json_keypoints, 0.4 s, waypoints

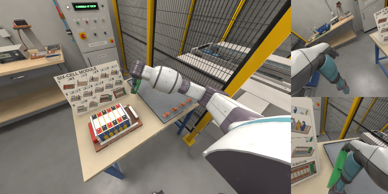R 764 -263 109, 14 15 -98, 74 -67 1, 119, tips 22 -28 144, 30 142 147, 6 142 148. L 456 519 329, 1 -1 -100, -94 -34 0, 119, tips 21 13 152, 30 -130 154, 6 -130 154. Base. Head -28 46. Camera 169 -38 617, 61 -33 -72, -47 -88 0
{"right": {"points": [747.3, -280.7, 226.8, 712.6, -216.6, 108.9, 815.7, -309.8, 109.8], "thumb": [21.8, -27.6, 144.2], "index": [30.2, 141.7, 146.8], "middle": [6.1, 141.7, 148.2]}, "left": {"points": [455.7, 519.5, 449.2, 391.1, 495.0, 328.9, 521.7, 542.7, 329.5], "thumb": [21.4, 13.5, 151.9], "index": [29.9, -129.6, 153.6], "middle": [5.8, -130.1, 154.5]}, "base": [0.0, 0.0, 0.000], "head": [-0.488, 0.802]}

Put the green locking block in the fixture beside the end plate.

{"right": {"points": [693.0, -243.9, 234.6, 642.5, -190.2, 117.1, 765.5, -255.0, 117.0], "thumb": [19.7, -12.6, 149.1], "index": [29.9, 122.9, 152.8], "middle": [6.0, 130.6, 150.3]}, "left": {"points": [455.4, 519.4, 449.7, 390.8, 495.1, 329.4, 521.4, 542.7, 330.0], "thumb": [21.3, 13.5, 151.9]}, "base": [-0.1, -0.2, 0.000]}
